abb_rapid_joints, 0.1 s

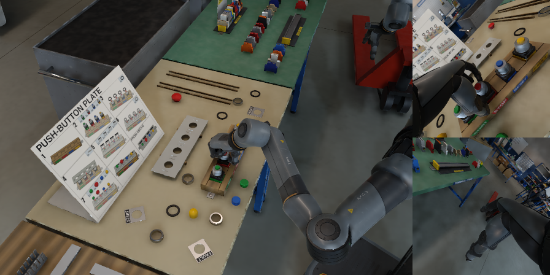R joints 75 120 -72 123 -106 77 -100, 442 -430 152, 0 0 -100, 58 -82 0, 96, tips 17 -13 122, 29 106 123, 6 107 125, -18 107 121. L joints 8 78 -14 123 50 -64 49, 550 356 54, 1 -1 -100, -100 -10 -1, 22, tips 17 -20 108, 26 -71 109, 6 -45 63, -14 -43 56. Torso joints 619. Base. Camera 20 1018 991, 48 -52 -71, -74 -67 0
T_ROB_R: MoveAbsJ [75.0,120.1,-71.7,122.6,-105.7,76.9,-99.7], vmax, fine, tool0;
T_ROB_R: g_MoveTo 96.0;
T_ROB_R: Set_thumb [16.9,-12.7,121.9];
T_ROB_R: Set_index [29.1,106.0,123.5];
T_ROB_R: Set_middle [5.6,107.0,124.6];
T_ROB_R: Set_ring [-18.0,106.8,121.1];
T_ROB_L: MoveAbsJ [7.7,78.3,-14.2,122.8,49.9,-63.8,49.0], vmax, fine, tool0;
T_ROB_L: g_MoveTo 21.6;
T_ROB_L: Set_thumb [17.1,-20.0,107.9];
T_ROB_L: Set_index [26.2,-71.2,109.4];
T_ROB_L: Set_middle [5.6,-45.2,63.0];
T_ROB_L: Set_ring [-13.6,-42.8,56.4];
Set_torso [619.1];
Set_base [0.0,0.0,0.0];

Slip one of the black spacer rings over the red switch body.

T_ROB_L: MoveAbsJ [7.9,78.5,-14.0,122.8,50.2,-64.0,49.0], vmax, fine, tool0;
T_ROB_L: g_MoveTo 23.4;
T_ROB_L: Set_thumb [16.8,-18.9,107.7];
T_ROB_L: Set_index [26.2,-72.2,108.4];
T_ROB_L: Set_middle [5.6,-45.2,62.9];
T_ROB_L: Set_ring [-13.5,-41.2,56.4];
